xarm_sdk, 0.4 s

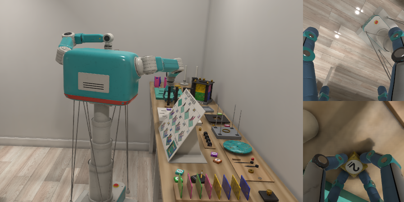R 585 -339 18, 0 1 -100, -11 99 1, 30, tips 0 -22 124, 23 0 123, 0 22 124, -21 0 124. L 378 109 277, 1 0 -100, -5 -100 0, 126, tips 0 73 123, 73 0 123, 0 -73 123, -73 0 123. Base. Camera -1600 -657 665, 94 20 -29, 22 -97 6
right.set_servo_cartesian([585.2, -339.5, 17.9, 179.6, 0.3, -173.6])
right.set_gripper_position(202)
right.move_thumb(0.0, -21.5, 123.8)
right.move_index(22.6, 0.0, 123.4)
right.move_middle(0.0, 21.8, 123.6)
right.move_ring(-20.5, 0.0, 124.0)
left.set_servo_cartesian([378.4, 109.3, 277.4, -179.9, -0.3, -3.1])
left.set_gripper_position(850)
left.move_thumb(0.0, 72.7, 123.1)
left.move_index(72.8, 0.0, 123.1)
left.move_middle(0.0, -72.8, 123.1)
left.move_ring(-72.8, 0.0, 123.1)
base.move(0.0, 0.0, 0.0)

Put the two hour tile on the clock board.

right.set_servo_cartesian([584.4, -339.9, 38.6, 179.6, 0.2, -173.4])
right.set_gripper_position(81)
right.move_thumb(0.0, -12.5, 118.6)
right.move_index(8.4, 0.0, 117.3)
right.move_middle(0.0, 8.6, 117.4)
right.move_ring(-6.4, 0.0, 116.7)
left.set_servo_cartesian([378.5, 109.2, 277.3, -179.9, -0.3, -3.1])
